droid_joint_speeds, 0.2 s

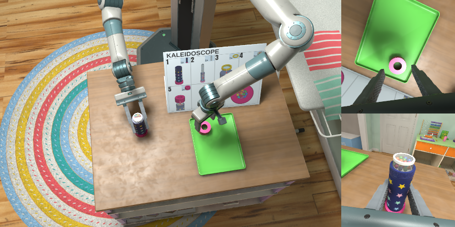R joints 38 -14 -60 54 -141 22 -14, 647 364 75, 44 79 -42, 88 -48 0, 46. L joints 78 79 -110 103 -100 60 110, 449 551 84, 0 0 -100, 99 -14 0, 72. Torso joints 814. Base. Camera 929 809 1395, -29 -28 -92, -67 74 -1

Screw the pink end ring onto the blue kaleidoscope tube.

[0.00, 0.00, 0.00, 0.00, 0.00, 0.00, 0.00, 0.72, 0.00, 0.00, 0.00, 0.00, 0.00, 0.00, 0.00, 0.44, 0.000, 0.000, 0.000, 0.00]
